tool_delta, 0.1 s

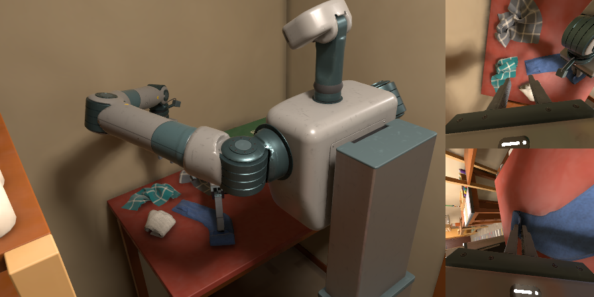R -76 944 1065, 4 64 -76, -4 76 64, 9. L -271 768 1279, 0 100 0, 83 0 -56, 49. Base. Camera 980, -4 50 86, 100 7 0

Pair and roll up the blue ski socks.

R501502497498500500507 L500500500 B500500500
